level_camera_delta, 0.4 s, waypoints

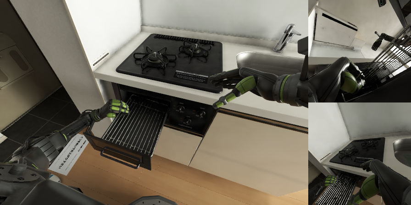R 179 257 296, -75 64 17, 23 1 97, 96, tips 15 -12 123, 21 106 124, 4 106 125, -13 107 122, -28 104 102. L -138 514 434, 97 22 9, -22 97 -3, 0, tips 16 -34 123, 21 -47 124, 5 -48 123, -12 -48 122, -28 -49 109. Camera 575, 0 72 69, 100 0 0

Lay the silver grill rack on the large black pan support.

R500500500500500500500 L488459506479501477500t504464482i497521488m500506497r502506497l501502499
